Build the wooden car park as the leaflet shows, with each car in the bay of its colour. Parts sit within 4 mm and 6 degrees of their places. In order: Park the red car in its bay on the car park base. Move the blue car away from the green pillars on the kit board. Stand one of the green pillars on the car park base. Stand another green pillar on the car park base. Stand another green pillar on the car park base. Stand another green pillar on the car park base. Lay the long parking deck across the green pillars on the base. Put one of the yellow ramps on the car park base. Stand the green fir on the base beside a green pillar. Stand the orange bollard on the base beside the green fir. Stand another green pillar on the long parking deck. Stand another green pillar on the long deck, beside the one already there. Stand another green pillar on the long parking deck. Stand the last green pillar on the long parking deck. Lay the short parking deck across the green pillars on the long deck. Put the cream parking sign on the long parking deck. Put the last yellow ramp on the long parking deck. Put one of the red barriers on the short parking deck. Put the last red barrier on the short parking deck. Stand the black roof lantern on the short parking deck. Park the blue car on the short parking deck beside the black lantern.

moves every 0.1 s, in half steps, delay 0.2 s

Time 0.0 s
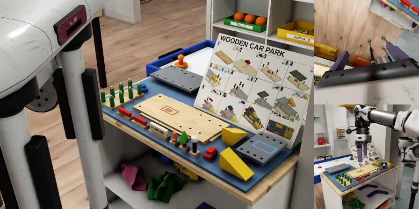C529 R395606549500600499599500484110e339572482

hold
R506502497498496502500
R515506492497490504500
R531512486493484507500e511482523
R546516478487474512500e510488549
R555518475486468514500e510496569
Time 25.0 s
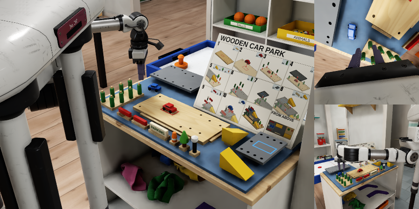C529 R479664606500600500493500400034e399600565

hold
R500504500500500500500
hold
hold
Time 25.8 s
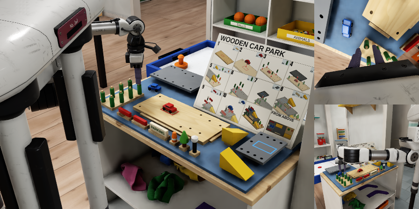C529 R477667605500600499497499400034e396601564

R500546500500498500500
R500538500e504512502
R500522500e504502502
Re500500500
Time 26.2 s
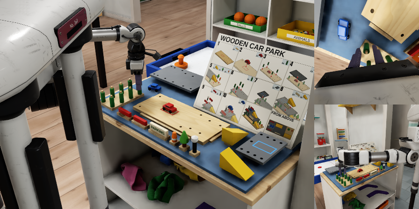C529 R477674604500600499497499400034e397606564

R500500500
R500500500500500500466
hold
hold
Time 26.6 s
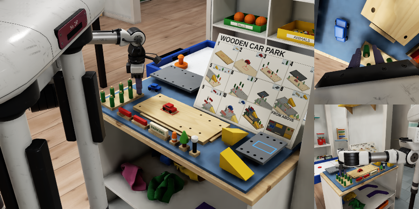C529 R477678604500600499498499400034e397606564

hold
hold
hold
hold
R500492500
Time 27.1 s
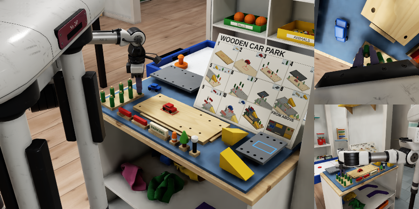C529 R477678604500600499498499400017e397606564

R500478500
R502462498
R507452493
R526458479
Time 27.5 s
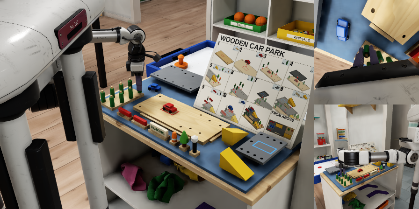C529 R477676605500600499498499400017e397605564

R550478460e529482507
R568494445
R577498436
R580500432
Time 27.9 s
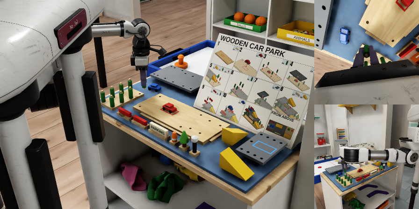C529 R484668599500600500498500400017e399602565

R582500430e560496509
R582500430e569494508
R582498432e573496505
R582498432e575504503
